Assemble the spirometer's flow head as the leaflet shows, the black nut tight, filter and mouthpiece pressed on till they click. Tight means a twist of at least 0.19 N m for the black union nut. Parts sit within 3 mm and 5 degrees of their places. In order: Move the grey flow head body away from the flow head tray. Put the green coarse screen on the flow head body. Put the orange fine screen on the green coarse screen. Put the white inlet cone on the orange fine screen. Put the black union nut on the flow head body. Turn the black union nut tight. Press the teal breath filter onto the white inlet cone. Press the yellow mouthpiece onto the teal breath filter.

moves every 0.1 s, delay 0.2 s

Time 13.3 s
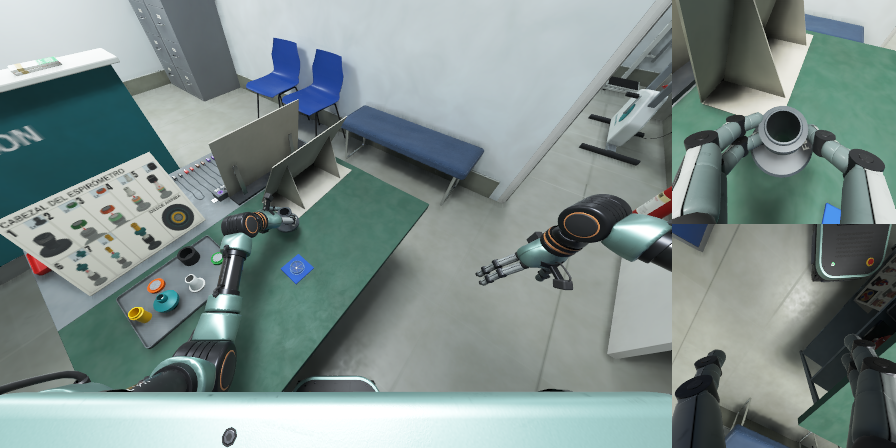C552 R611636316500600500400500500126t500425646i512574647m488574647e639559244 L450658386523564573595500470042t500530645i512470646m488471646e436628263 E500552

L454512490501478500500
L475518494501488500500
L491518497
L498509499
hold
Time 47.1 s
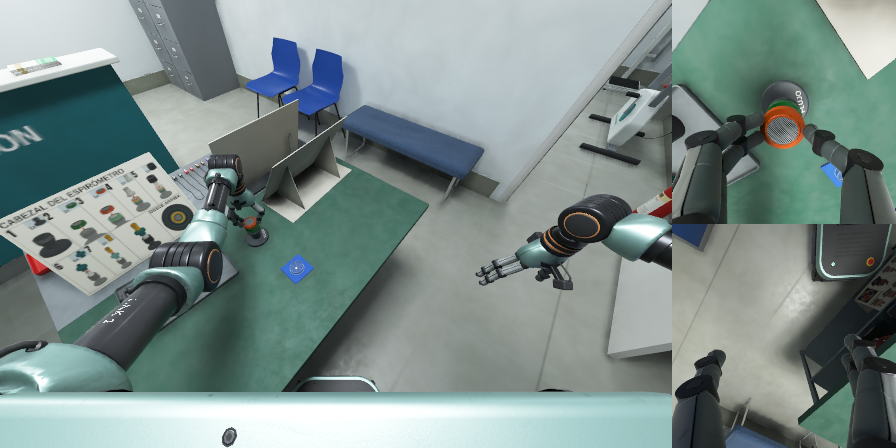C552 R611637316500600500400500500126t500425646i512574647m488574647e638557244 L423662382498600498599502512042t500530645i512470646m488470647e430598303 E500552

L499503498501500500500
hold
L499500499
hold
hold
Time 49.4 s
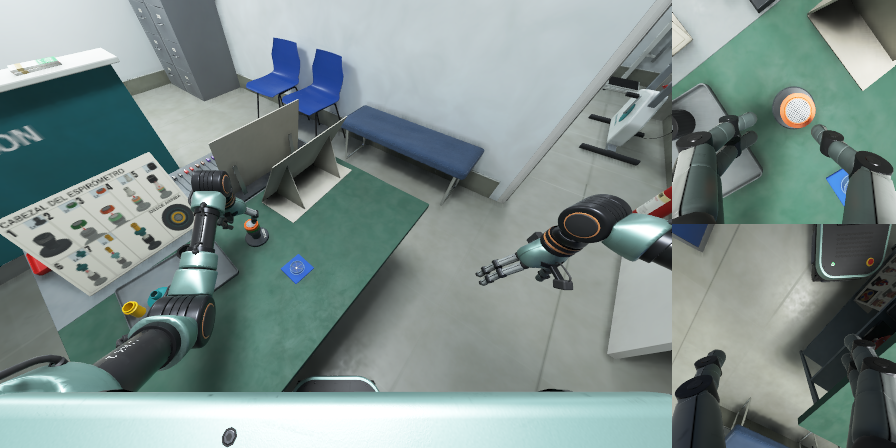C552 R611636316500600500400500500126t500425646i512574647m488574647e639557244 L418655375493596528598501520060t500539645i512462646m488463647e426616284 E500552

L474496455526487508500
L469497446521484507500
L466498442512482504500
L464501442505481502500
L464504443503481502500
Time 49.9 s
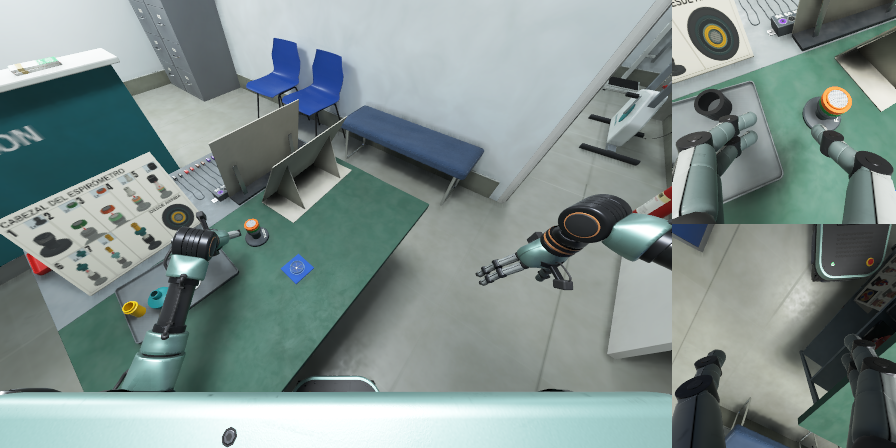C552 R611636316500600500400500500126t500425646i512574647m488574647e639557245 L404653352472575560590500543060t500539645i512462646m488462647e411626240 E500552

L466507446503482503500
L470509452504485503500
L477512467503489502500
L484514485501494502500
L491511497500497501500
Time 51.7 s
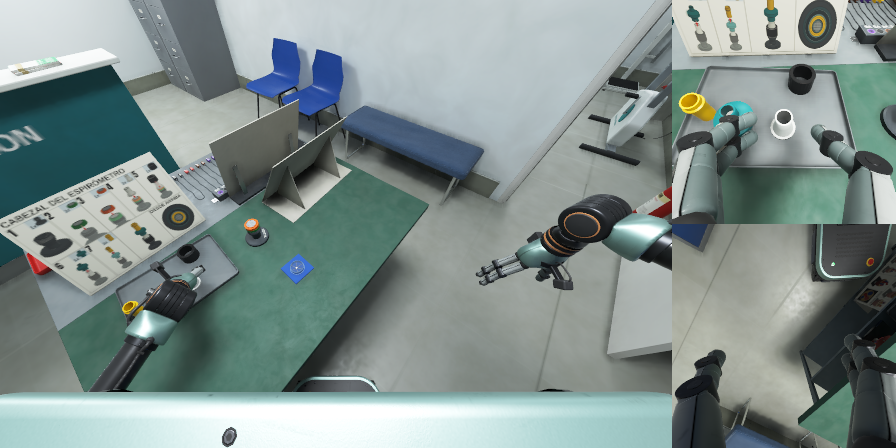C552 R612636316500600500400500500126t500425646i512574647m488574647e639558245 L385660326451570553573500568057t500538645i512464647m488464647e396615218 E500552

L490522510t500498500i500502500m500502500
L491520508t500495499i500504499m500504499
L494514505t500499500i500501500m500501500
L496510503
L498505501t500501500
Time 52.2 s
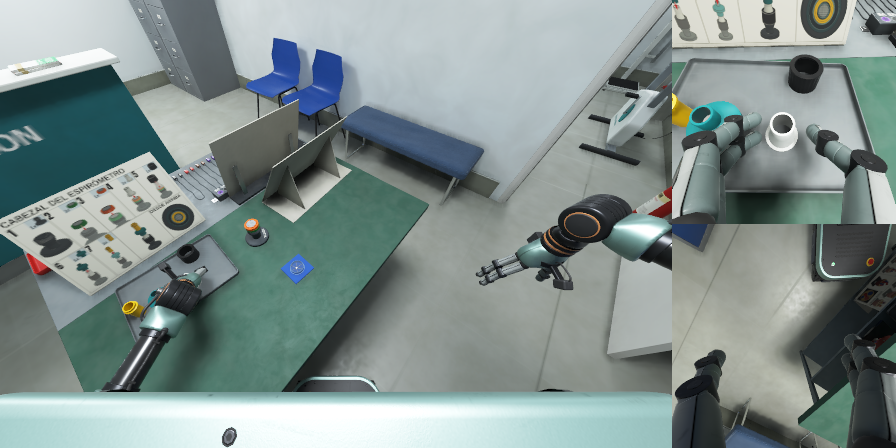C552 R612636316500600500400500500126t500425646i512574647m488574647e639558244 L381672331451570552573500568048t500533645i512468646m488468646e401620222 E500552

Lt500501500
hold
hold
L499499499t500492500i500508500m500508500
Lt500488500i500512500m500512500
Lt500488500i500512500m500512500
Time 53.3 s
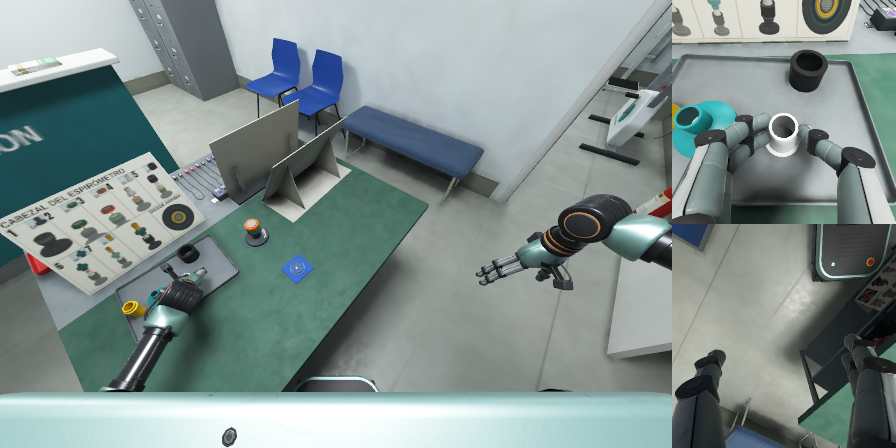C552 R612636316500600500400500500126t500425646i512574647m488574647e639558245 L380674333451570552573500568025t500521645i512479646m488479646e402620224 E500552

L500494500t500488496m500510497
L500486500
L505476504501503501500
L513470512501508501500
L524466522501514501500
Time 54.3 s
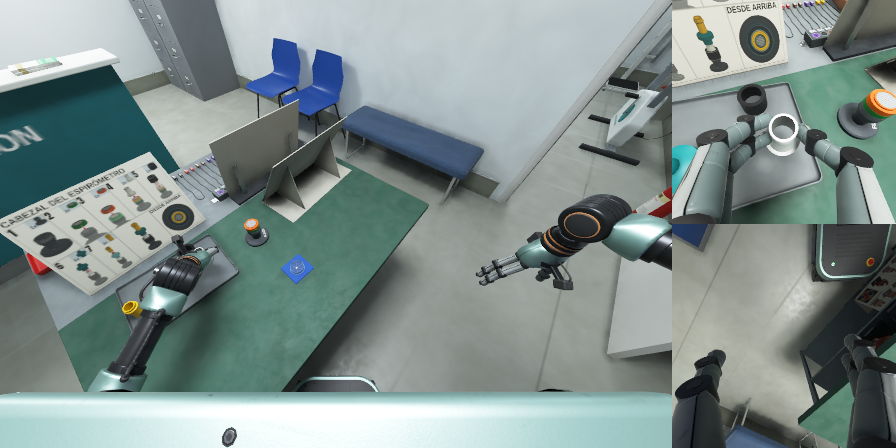C552 R612636316500600500400500500126t500425646i512574647m488574647e639558245 L398654350471568568592501539023t500520645i512480646m488480646e403622232 E500552

L528489527499518499500
L519492518499513499500
L511495510499507500500
L505497504500503500500
hold
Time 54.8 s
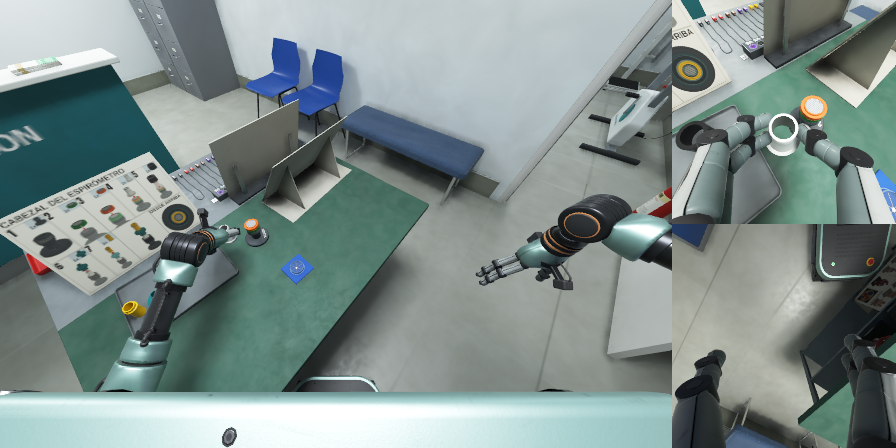C552 R611636316500600500400500500126t500425646i512574647m488574647e639557244 L412649363490569571599500513023t500520645i512480646m488480646e409625244 E500552

hold
hold
hold
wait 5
L503500507499500500500
L508500516
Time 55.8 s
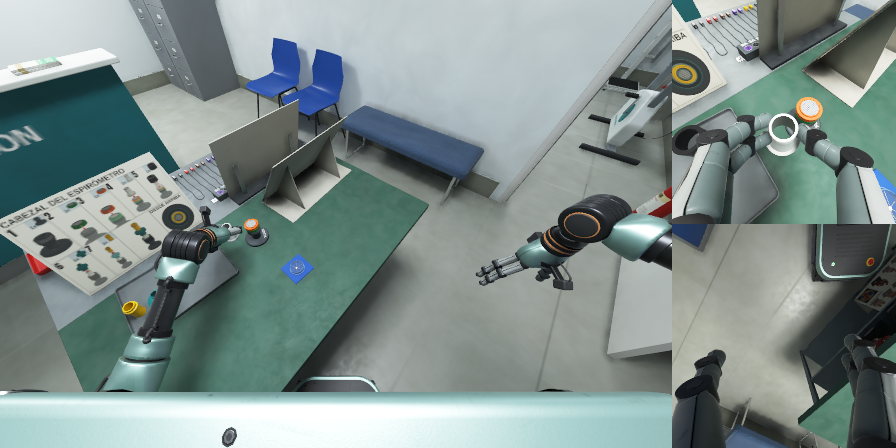C552 R611636316500600500400500500126t500425646i512574647m488574647e639557244 L413649363491569572599500512023t500520645i512480646m488480646e409625244 E500552

L514499526498500499500
L518500532497500499500
L520500533
L517503529498500500500
L510507517
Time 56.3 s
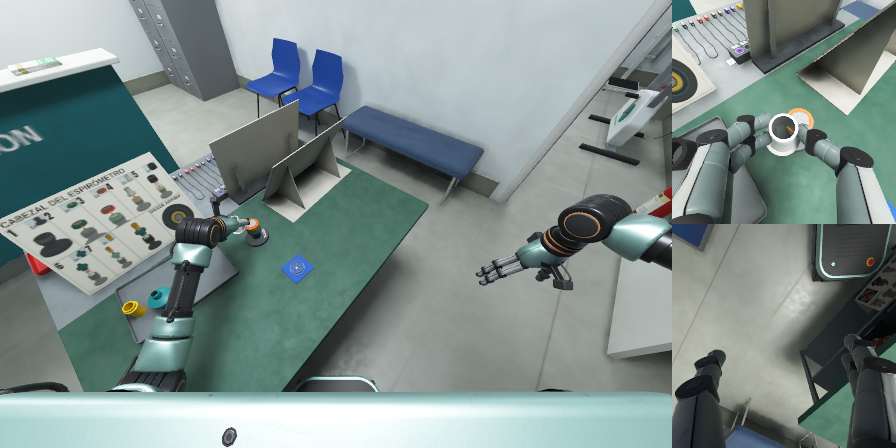C552 R611636316500600500400500500126t500425646i512574647m488574647e639557244 L419649375492572569599500512023t500520645i512480646m488480646e423627259 E500552

L503511505
L499512499
L499508498
L499504499
hold
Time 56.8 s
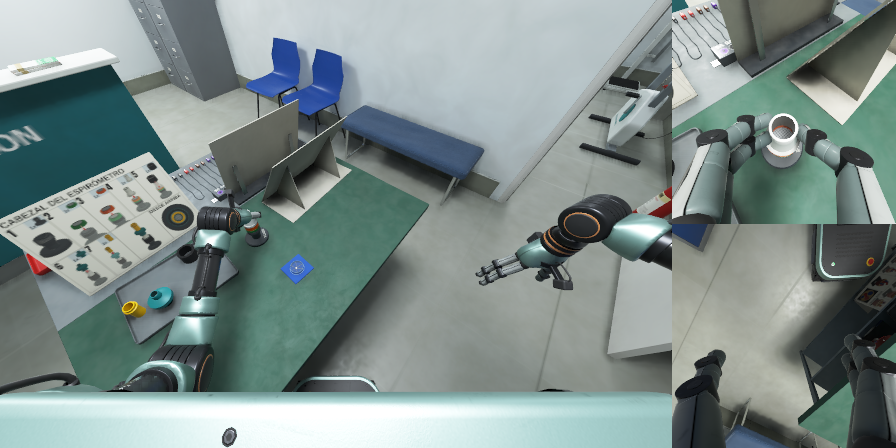C552 R611636316500600500400500500126t500425646i512574647m488574647e639557244 L422654381492573568599500512023t500520645i512480646m488480646e427627263 E500552

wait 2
L499500499t500491497i500507498m500508498
Lt500497499i500502499m500503499
Lt500501500i500499500m500499500
L499499499t500502500i500498500m500498500
Lt500503500i500497500m500497500
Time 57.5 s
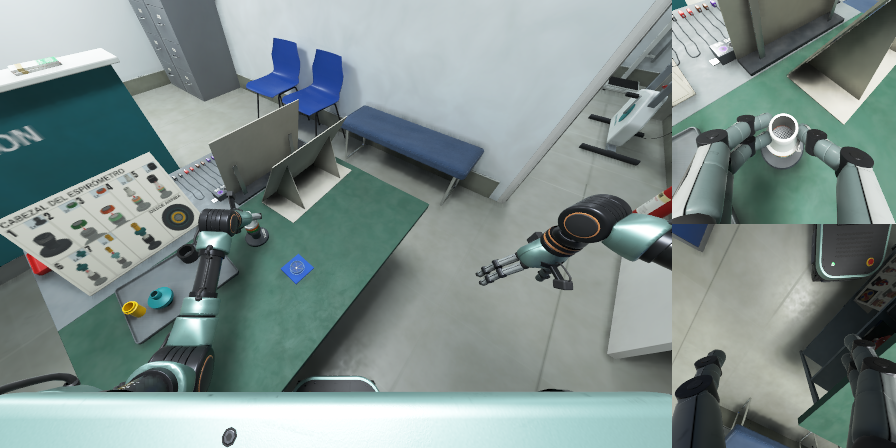C552 R611636316500600500400500500126t500425646i512574647m488574647e639557244 L423655381492573568599500512025t500521645i512480646m488479646e427627263 E500552

L499498499t500504500i500496500m500496500
L499497499t500512500i500488500m500488500
L499496498t500519500i500481500m500481500
L500492492t500518500i500482500m500482500
L500487484499500500500t500512500i500488500m500488500
L492480476498498500500i500494500
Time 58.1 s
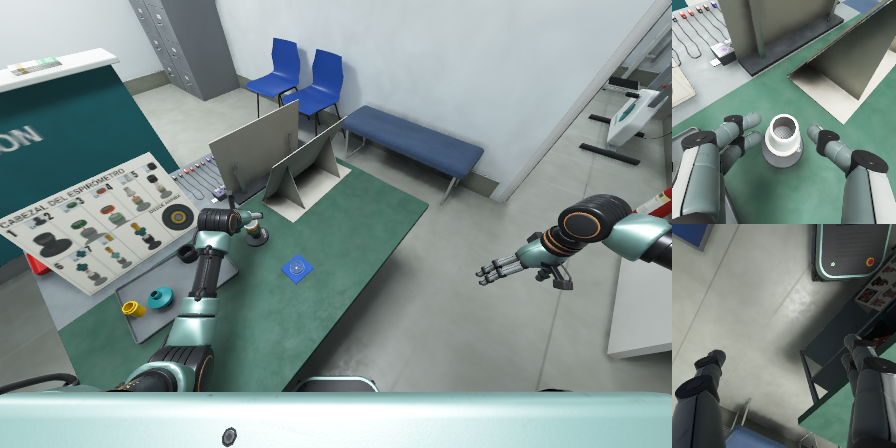C552 R611636316500600500400500500126t500425646i512574647m488574647e639557244 L422654381492573568599500512057t500538645i512464646m488464647e427627263 E500552

L480478472497496499500
L461485475495493499500
L444496482493491498500
L436504486494490498500
L434509487495489499500
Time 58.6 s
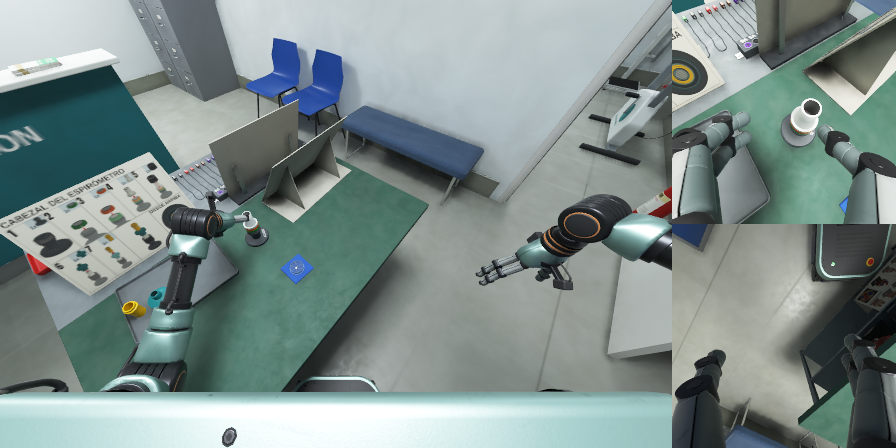C552 R611636316500600500400500500126t500425646i512574647m488574647e638557245 L412646369487576563598500519073t500546645i512456646m488456647e416626257 E500552

L437512487490489497500
L443512489483490494500
L452510492476492491500
L463510495473494489500
L473508497475496489500
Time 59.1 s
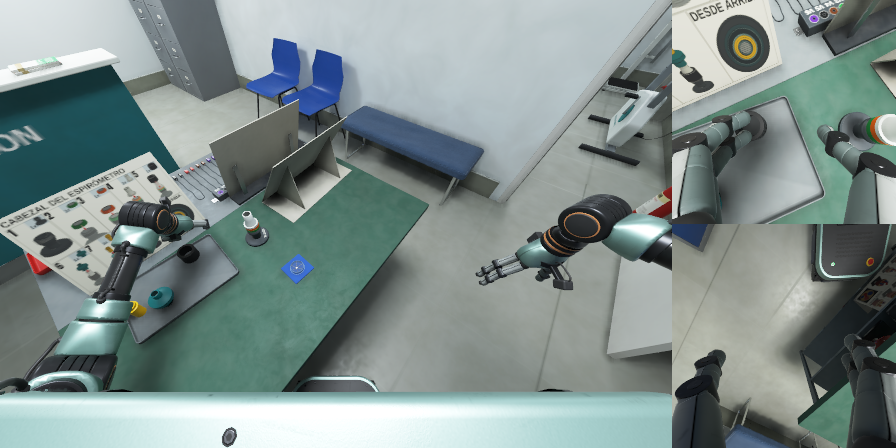C552 R612636316500600500400500500126t500425646i512574647m488574647e639557245 L380652363483589543593500537073t500546645i512455646m488456647e393614258 E500552

L479507497478496490500
L482507496481497492500
L489511496487498495500
L494514497493499497500
L498510498
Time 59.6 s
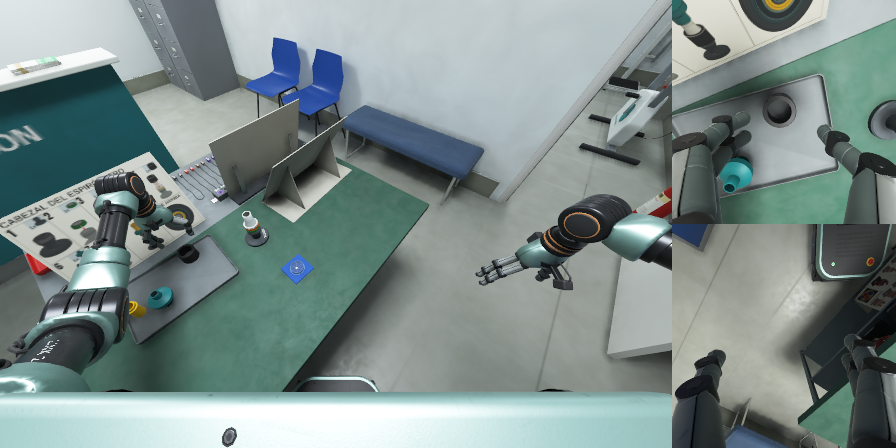C552 R611636316500600500400500500126t500425646i512574647m488574647e639557244 L367657360499600502590500544073t500546645i512455646m488456647e396600284 E500552

hold
L500500499500500501500
hold
L500499499
hold
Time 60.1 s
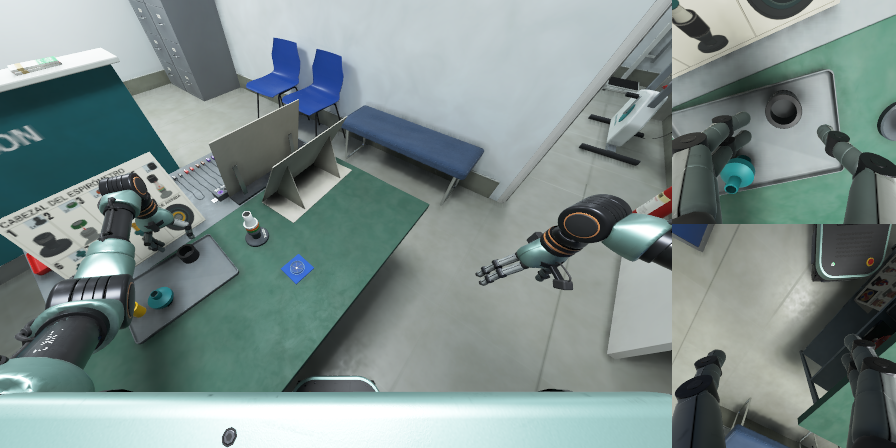C552 R611636316500600500400500500126t500425646i512574647m488574647e639557244 L367660360500600500590500544073t500546645i512455646m488456647e397599286 E500552

hold
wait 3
L499507499
L499515500
L500523499
L500526499
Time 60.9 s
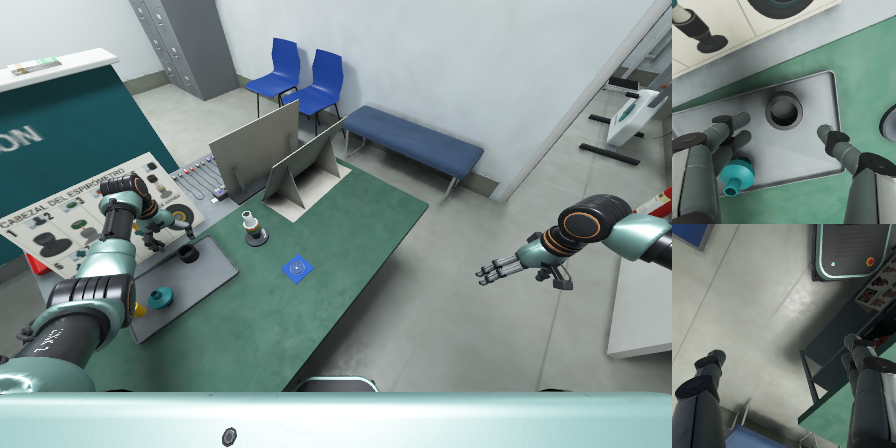C552 R611636316500600500400500500126t500425646i512574647m488574647e639557244 L366662360500600500590500544073t500546645i512455646m488456647e397599286 E500552

L500527499
L501523499
L501517499
L500511499
hold
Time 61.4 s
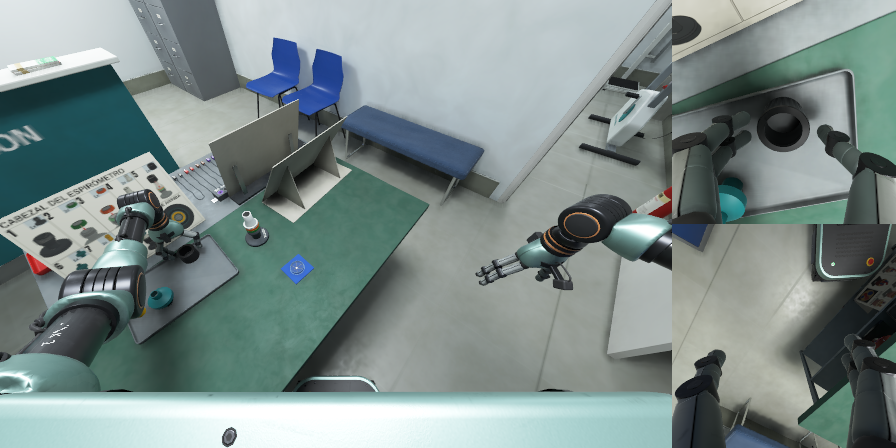C552 R611636316500600500400500500126t500425646i512574647m488574647e639557244 L367675360500600500590500544073t500546645i512455646m488456647e400598290 E500552

hold
L500499499
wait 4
Lt500491500i500509500m500508500
Lt500488500i500512500m500512500
Lt500488500i500512500m500512500
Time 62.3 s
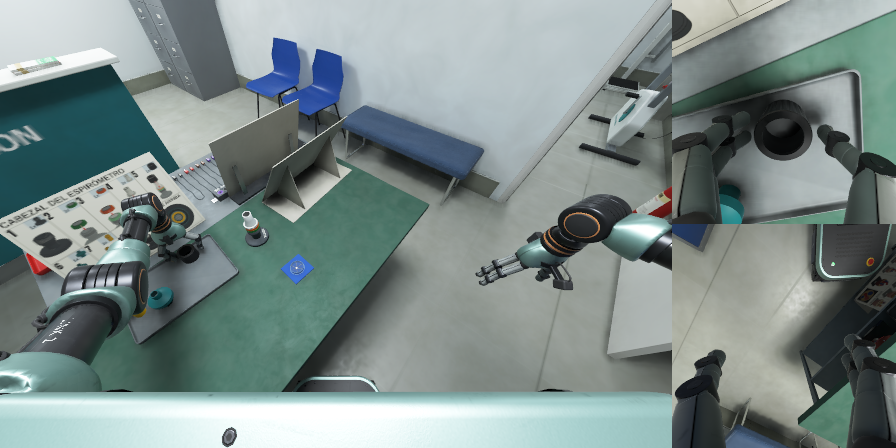C552 R611636316500600500400500500126t500425646i512574647m488574647e639557244 L367678360500600500590500544073t500546645i512455646m488456647e401597292 E500552

Lt500497500i500502500m500502500
Lt500487497i500509498m500510498
Lt500474492i500519495m500519495
Lt500467488i500526493m500526493
hold
L500493499t500467488i500527493m500528492
L500483499501500500500
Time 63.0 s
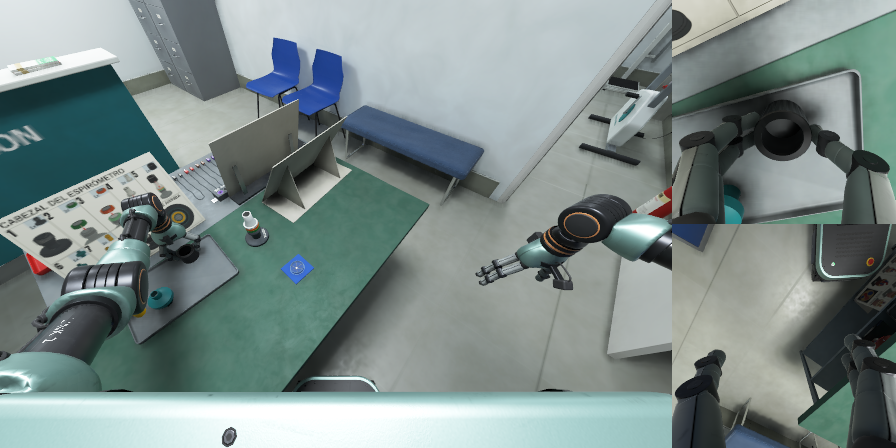C552 R611636316500600500400500500126t500425646i512574647m488574647e639557244 L367678360500600500590500544051t500534645i512466646m488466646e401597291 E500552

L502478499504500501500
L505481498508500504500
L509485498511501505500
L510486498512501505500
L511486499513501506500
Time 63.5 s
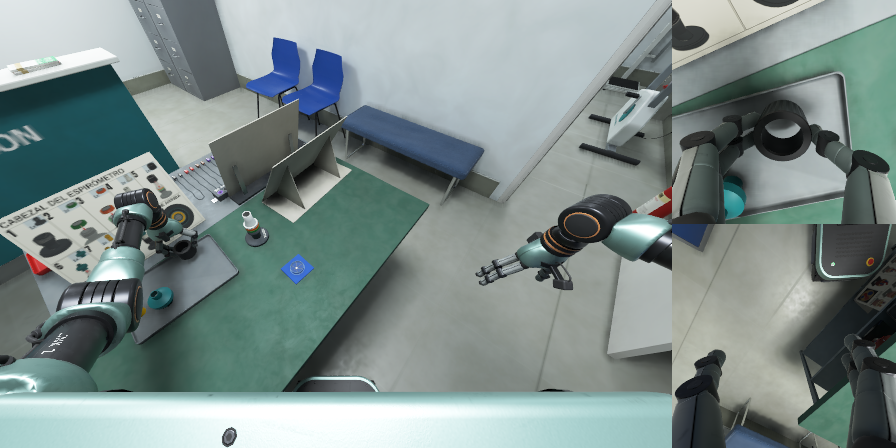C552 R611636316500600500400500500126t500425646i512574647m488574647e639557244 L367671360497600506590500544050t500533645i512467646m488466646e398603283 E500552

L516485501518501508500
L522484501522502510500
L529481501523503510500
L542474504519504508500
L554469507515505506500
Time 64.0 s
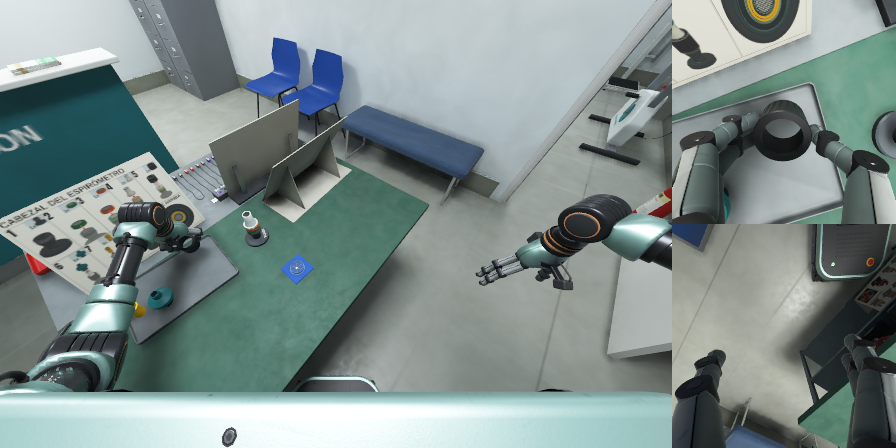C552 R612636316500600500400500500126t500425646i512574647m488574647e639557244 L376662361483591537591500542050t500533645i512467646m488466646e395615258 E500552

L555473508516505506500
L548480507520504507500
L534486503519503507500
L520491501514502505500
L509496500507501503500
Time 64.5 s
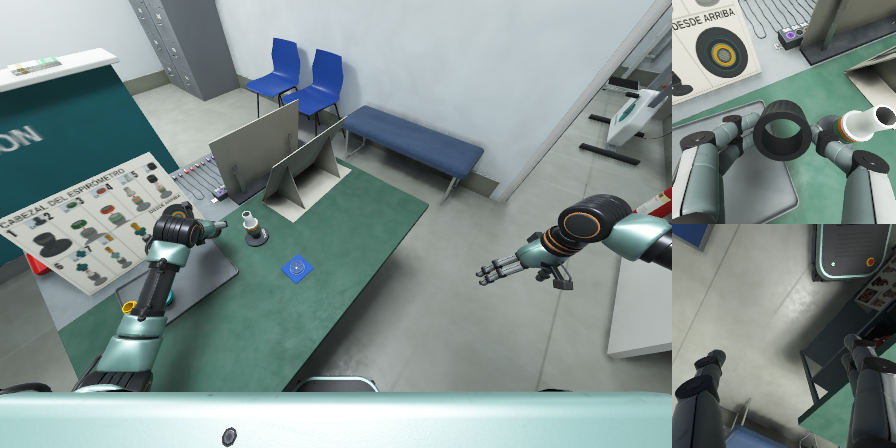C552 R611636316500600500400500500126t500425646i512574647m488574647e639557244 L400650366476572566594499535050t500533645i512467646m488466646e410625248 E500552

hold
hold
hold
hold
L499499498
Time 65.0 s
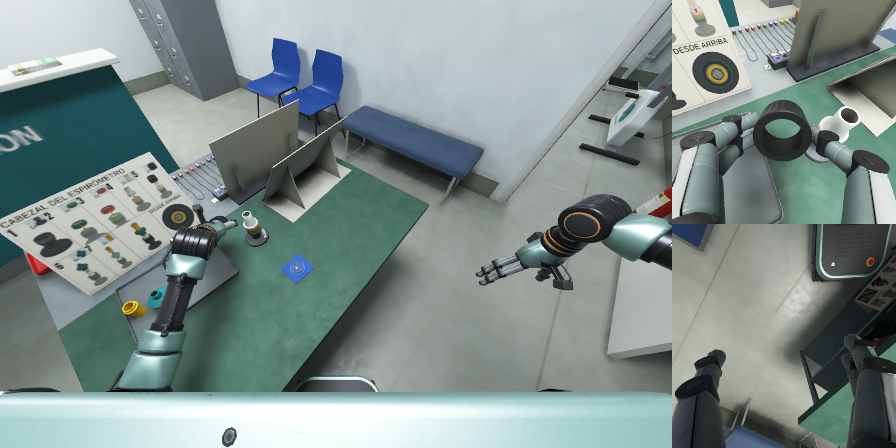C552 R611636316500600500400500500126t500425646i512574647m488574647e639557244 L404648366474564572594500534050t500533645i512467646m488466646e414627247 E500552

R500496498 L499497498
R500490498e500492500 L499490499e500491500
R499482498e500486499 L499482500e500482500
R499474498e500475501 L499475499e500477501
R500470497e500467503 L500471498e499477501
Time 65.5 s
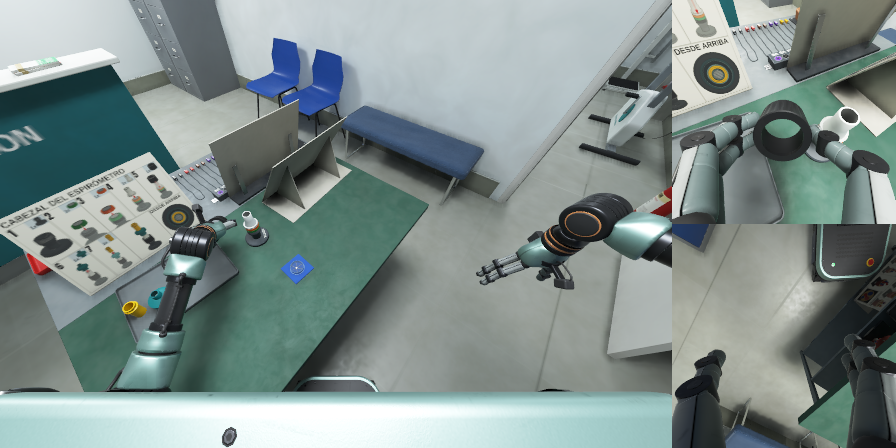C552 R611636316500600500400500500126t500425646i512574647m488574647e639556244 L404648366474564572594500534050t500533645i512467646m488466646e413625247 E500552

R500471498e500470502 L500472499e499477501
R500474498e500475501 L499474500e500477501
R500476498e500478500 L499477499e500477500
R500478498e500480499 L500478499e501477500
R500484497e500490497 L500484499e503480499
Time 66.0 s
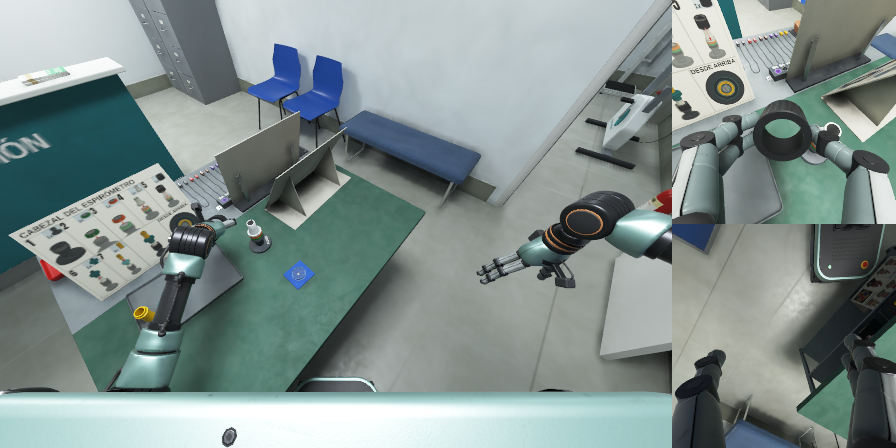C552 R611635316500600499400500500126t500425646i512574647m488574647e639555245 L404646366474565572594500534050t500533645i512467646m488466646e413627247 E500552

R500492497
hold
hold
hold
hold
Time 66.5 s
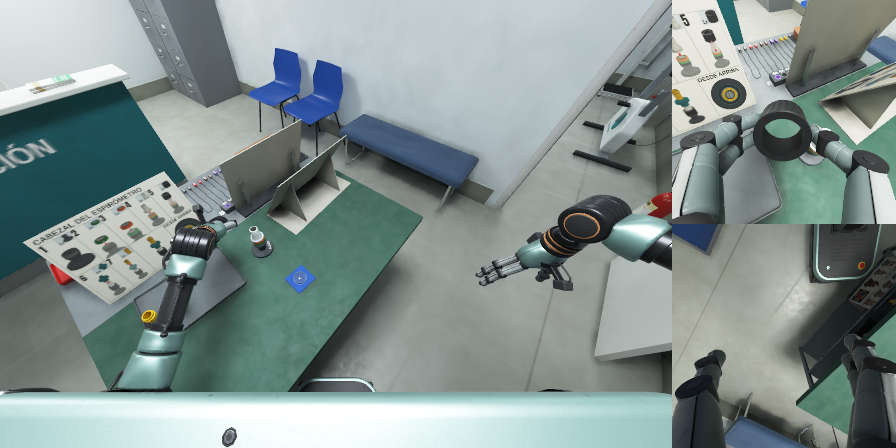C552 R611636316500600500400500500126t500425646i512574647m488574647e639557245 L404648366474565572594500534050t500533645i512467646m488466646e413627247 E500552

hold
B503496505
B508488514
B515478525
L503499502500500500500 B522470534
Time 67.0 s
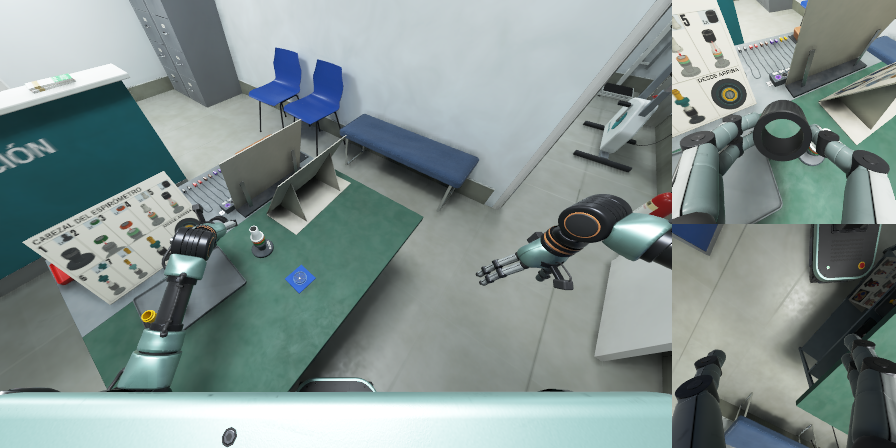C552 R612636317500600500400500500126t500425646i512574647m488574647e640557247 L405648367474564572594500534050t500533645i512467646m488466646e415627248 E500552

Re500503500 B528463543
B532457550
B537451558
B540448563
B542446565
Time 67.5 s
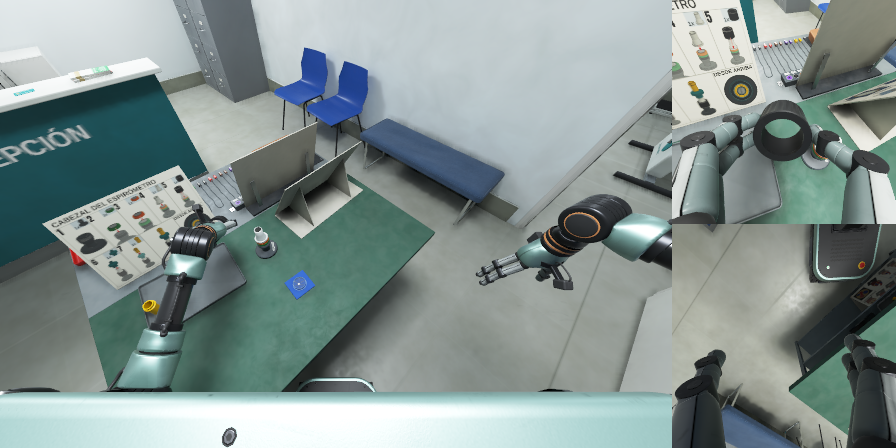C552 R612636316500600500400500500126t500425646i512574647m488574647e639558245 L404648367474564572594500534050t500533645i512467646m488466646e413627247 E500552

B543444567
B543444567
B542446566
B539450560
B535454554
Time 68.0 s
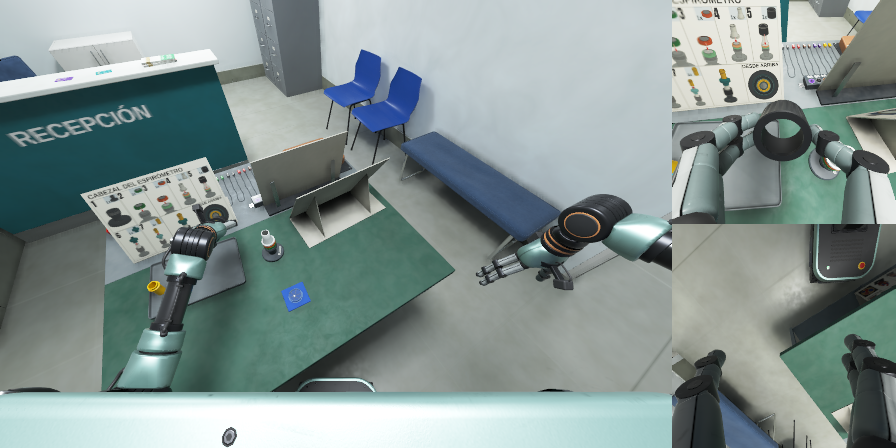C552 R611636316500600500400500500126t500425646i512574647m488574647e641558250 L404648367474564572594500534050t500533645i512467646m488466646e415627247 E500552

B530460548
B525466541
B519473532
B512482520
B506492510
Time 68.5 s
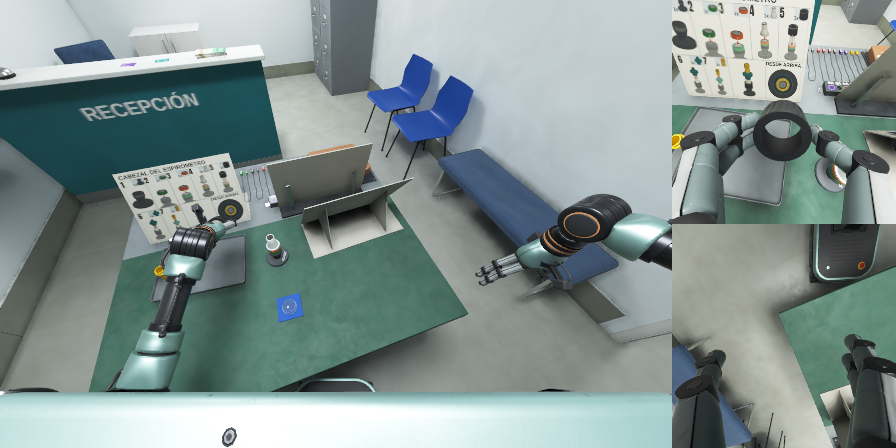C552 R611636316500600499400500500126t500425646i512574647m488574647e638557244 L404648366474565572594500534050t500533645i512467646m488466646e412627246 E500552

hold
hold
hold
hold
hold
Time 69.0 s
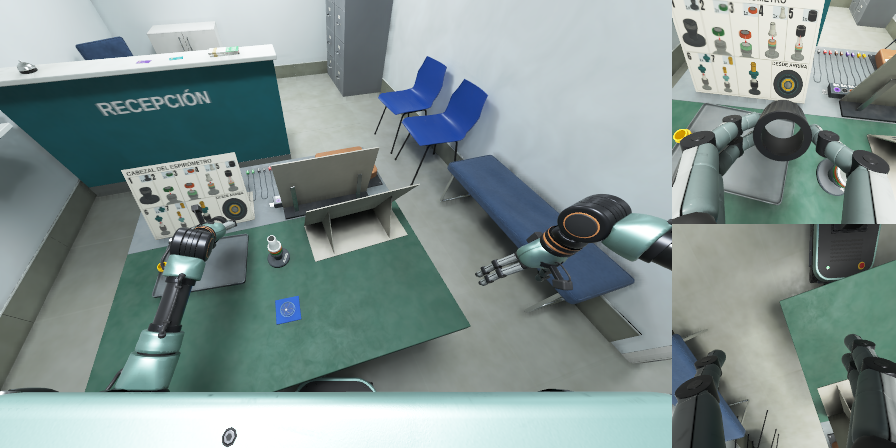C552 R611636316500600499400500500126t500425646i512574647m488574647e639557244 L404648366474564572594500534050t500533645i512467646m488466646e413627246 E500552

hold
hold
hold
hold
hold
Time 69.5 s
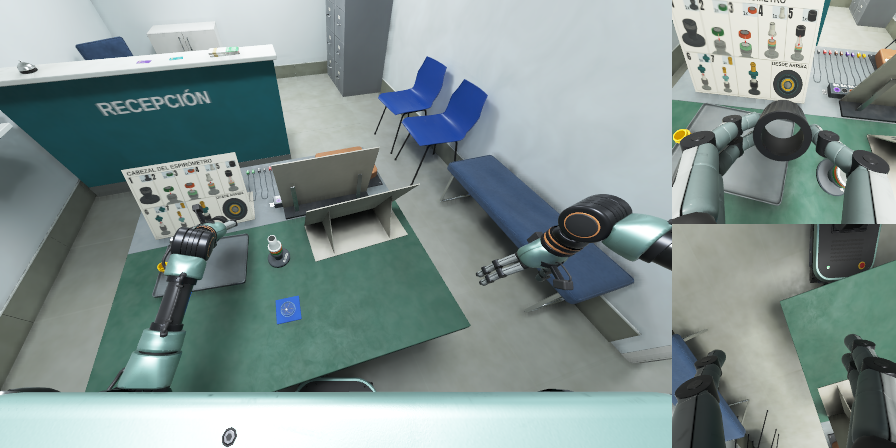C552 R611636316500600499400500500126t500425646i512574647m488574647e638558244 L404648366474565572594500534050t500533645i512467646m488466646e413627246 E500552

L506500499495500498500
L513501498490500496500
L524503497484500494500
L535506494480500493500
Re500504499 L548511492482501494500
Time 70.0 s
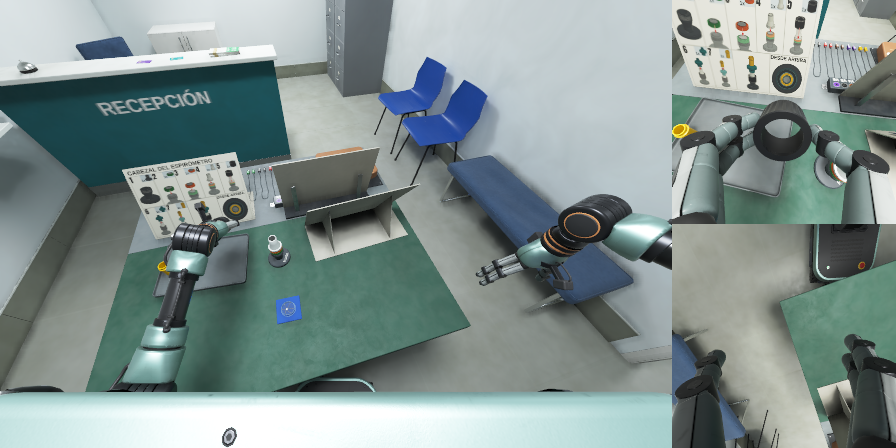C552 R612636316500600500400500500126t500425646i512574647m488574647e639557245 L407648366476570568594500534050t500533645i512467646m488466646e415627250 E500552

L553516491485501495500
L547518492480501493500
L537516495473500490500
L524512498471500490500
L516510499474500491500
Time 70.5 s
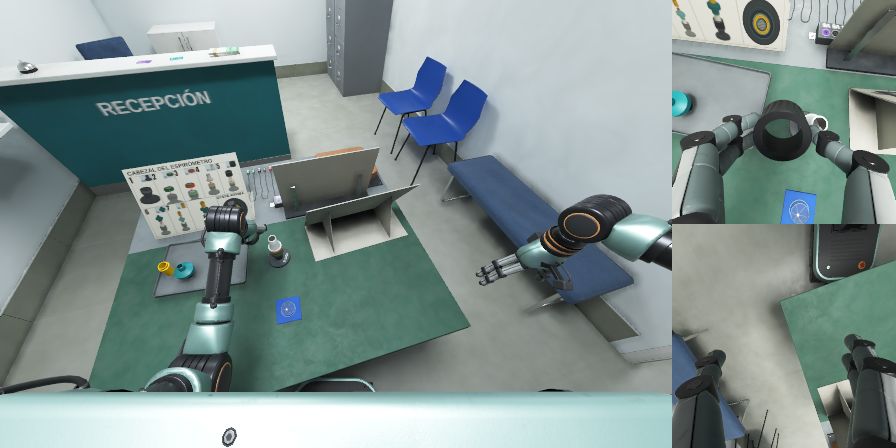C552 R611637316500600500400500500126t500425646i512574647m488574647e638557245 L431657362487592536595500533050t500533645i512467646m488466646e439626268 E500552

L511506499480500493500
L508503498487500495500
L504500497494500497500
hold
hold
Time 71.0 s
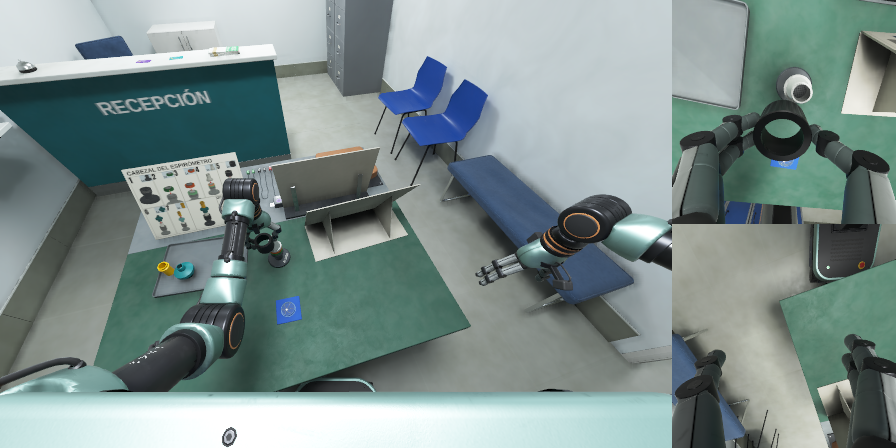C552 R611637316500600499400500500126t500425646i512574647m488574647e639557244 L440661360499600502595500533050t500533645i512467646m488466646e440619281 E500552

hold
hold
hold
L499500500
hold
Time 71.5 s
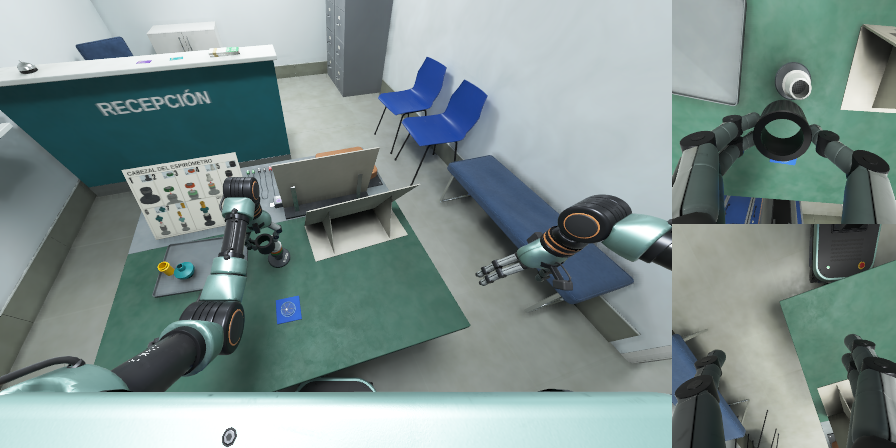C552 R611637316500600500400500500126t500425646i512574647m488574647e639557244 L440661360500600500594500533050t500533645i512467646m488466646e440619282 E500552

hold
hold
hold
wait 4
L501499509
L502501519499500500500
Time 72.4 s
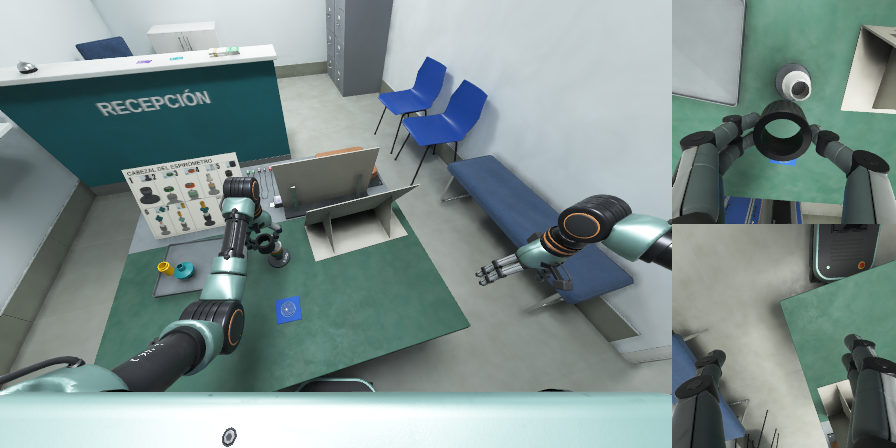C552 R611637316500600500400500500126t500425646i512574647m488574647e639557244 L440662360500600500594500533050t500533645i512467646m488466646e440619282 E500552

L503508526
L503516526499500501500
L502524517
L500528505
L499526498
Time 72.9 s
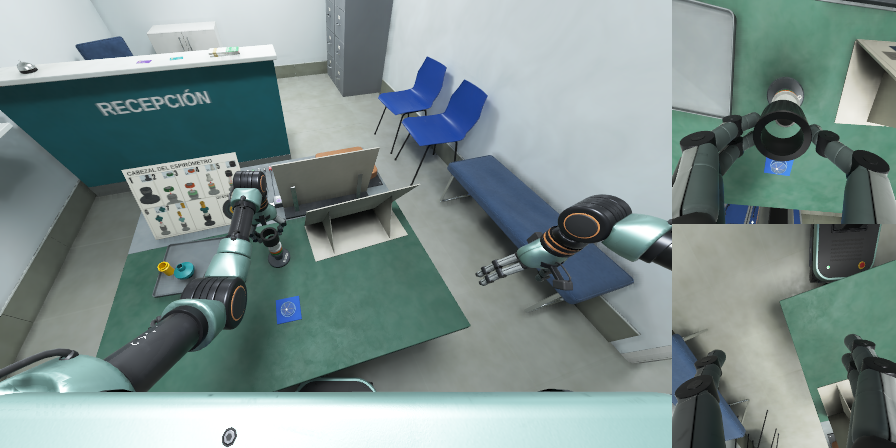C552 R611637316500600500400500500126t500425646i512574647m488574647e639557244 L442668371499600498595502533050t500533645i512467646m488466646e441611292 E500552

L498518498
L498509499
hold
hold
hold
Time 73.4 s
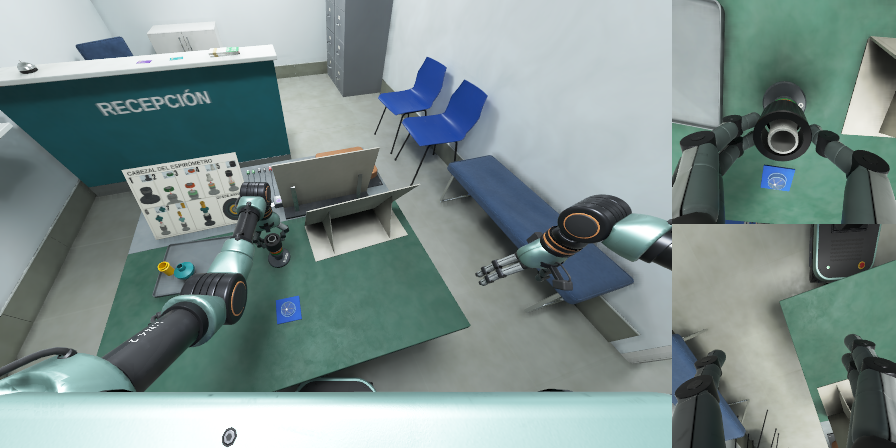C552 R611636316500600500400500500126t500425646i512574647m488574647e639557244 L442677372499600499594501533050t500533645i512467646m488466646e441610293 E500552

hold
L499499498
hold
L499498497
hold
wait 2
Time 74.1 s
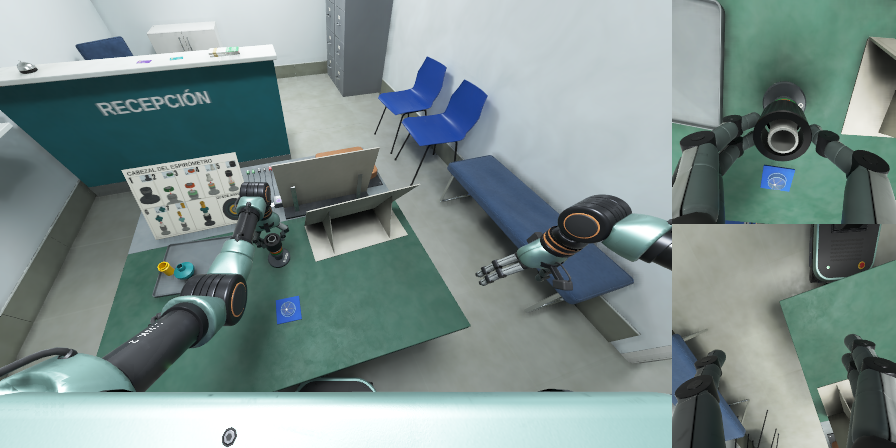C552 R611637316500600500400500500126t500425646i512574647m488574647e639557244 L441676371499600499594501533050t500533645i512467646m488466646e441611292 E500552

L500501499
L500503500
L499504500
L499504500
L499505499
L499505499
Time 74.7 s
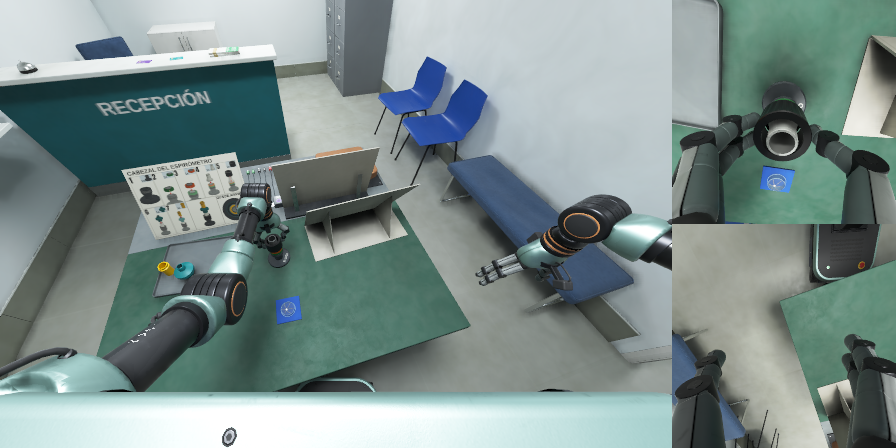C552 R611637316500600500400500500126t500425646i512574647m488574647e639557244 L442678371499600499594501533050t500533645i512467646m488466646e441610293 E500552

L499505499
L499504499
L499505498
L499505499
L499505499
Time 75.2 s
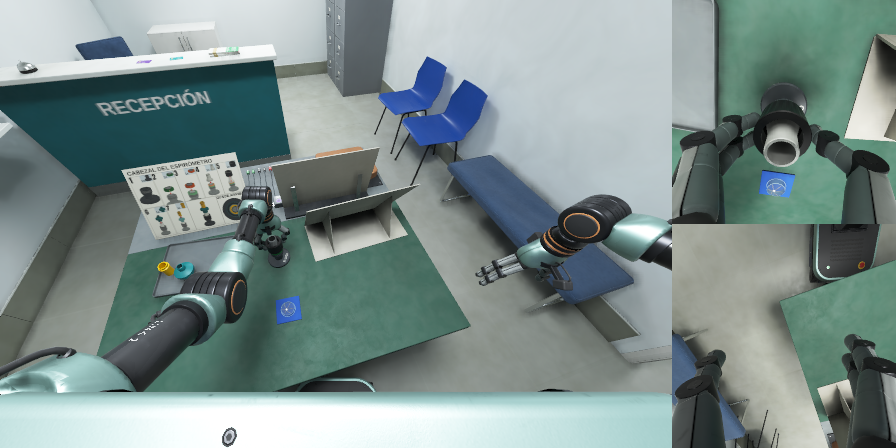C552 R611637316500600500400500500126t500425646i512574647m488574647e639557244 L442681372499600499594501533050t500533645i512467646m488466646e441610293 E500552

L499505499
L499505499
L499505499t500468489i500527492
L499504499
L499505498
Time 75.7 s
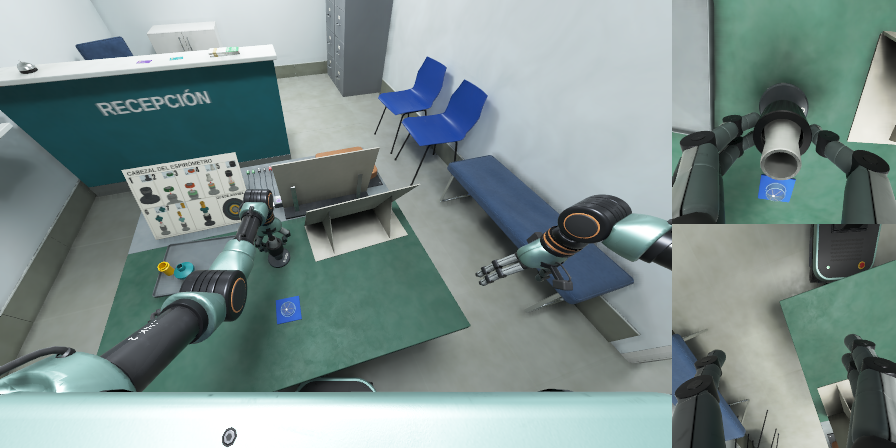C552 R611637316500600500400500500126t500425646i512574647m488574647e639557244 L442685372499600499594501533050t500533645i512467646m488466646e441609294 E500552

L499505498
L499499499
hold
hold
L499499499
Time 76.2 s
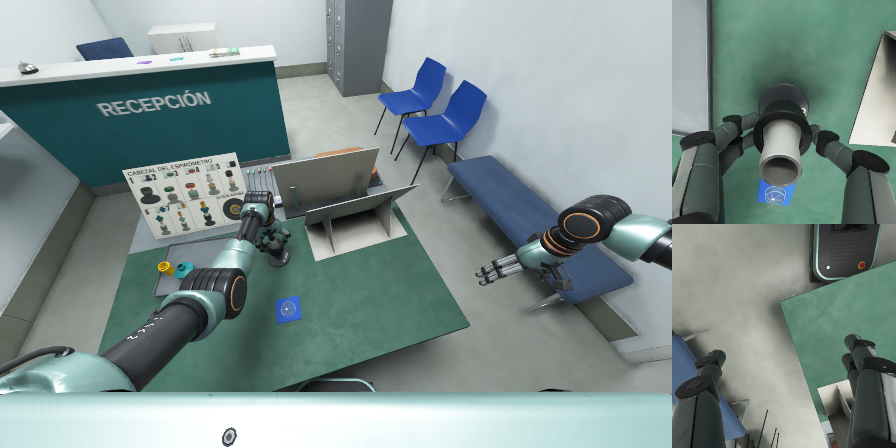C552 R611637316500600500400500500126t500425646i512574647m488574647e638557245 L441685372499600499594501533050t500534645i512467646m488466646e441609295 E500552

hold
hold
L499504497
L499507495501502500500
L499509494500508500500
L499510494499517500500
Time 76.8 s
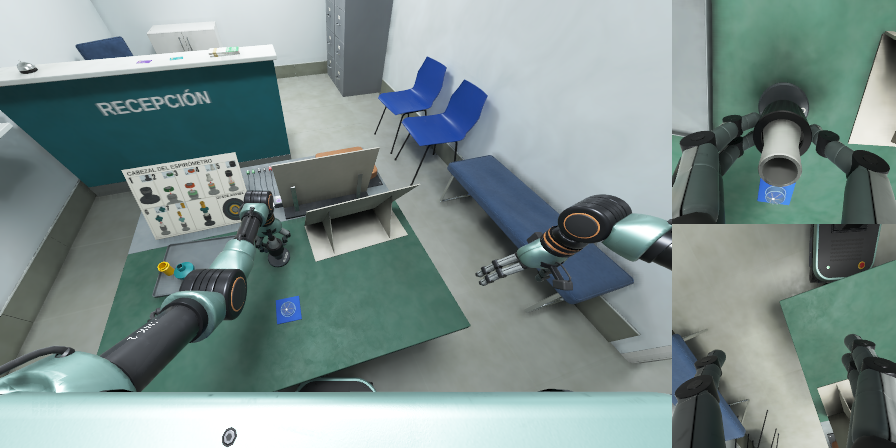C552 R611637316500600500400500500126t500425646i512574647m488574647e639557244 L442685372499600499595501533050t500533645i512467646m488466646e441609294 E500552

L499510494499528500500
L499510494499537500500
L499510494498546500500t500467488i500526493m500527493
L499510494498554500500
L498510494499558500500
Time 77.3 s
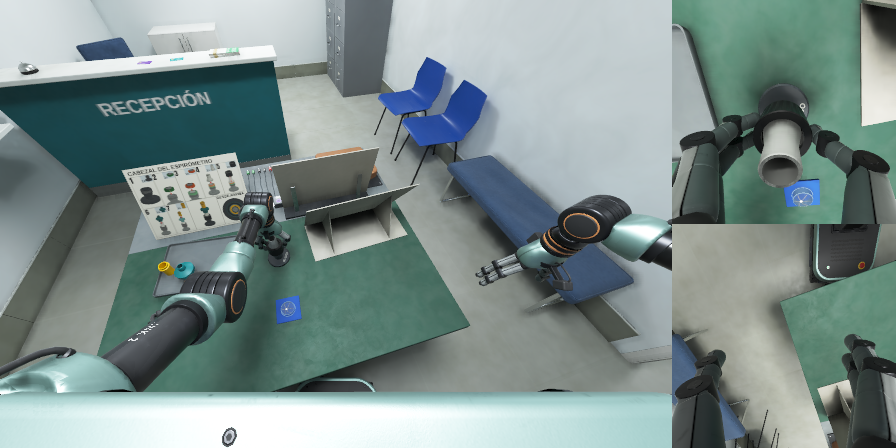C552 R611637316500600500400500500126t500425646i512574647m488574647e638557245 L441686372499600501600501497050t500534645i512467646m488466646e440610294 E500552

L498510494499560500500
L497510494499559501500
L497510494499559501500
L497510495499558501500
L497510495499558500500
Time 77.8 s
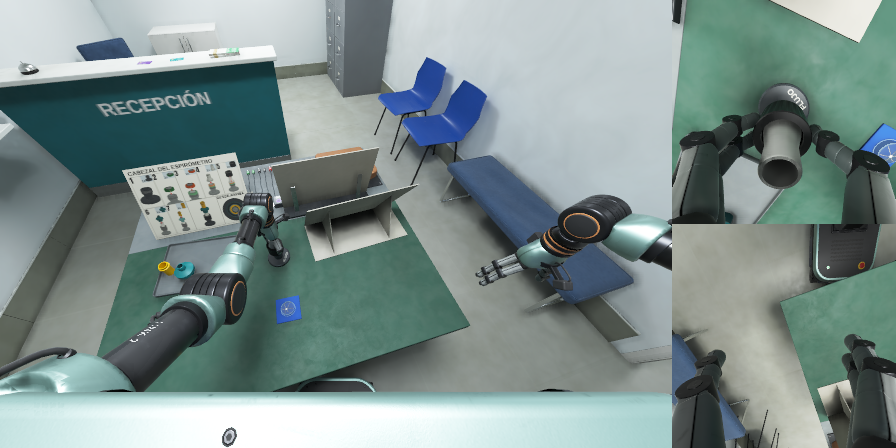C552 R611637316500600500400500500126t500425646i512574647m488574647e638557245 L441686372499600502542502409050t500533644i512467646m488466646e440611293 E500552

L497510495499559500500
L497510496499560501500
L497510496499559501500
L497510497499559500500
L497510497499558500500
